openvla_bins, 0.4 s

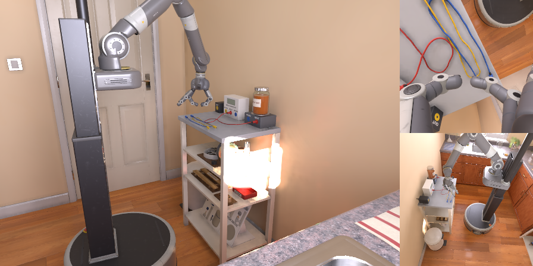R -3 -168 1676, -4 93 36, -99 -7 9, 14, tips 0 -20 158, 30 123 159, 0 17 160, -30 124 157. Base. Camera 1292, -1 -95 -30

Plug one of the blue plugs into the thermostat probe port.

75 130 167 118 88 113 23 128 128 128 128 128 128 128 128 128 128 128 128 128 128 128
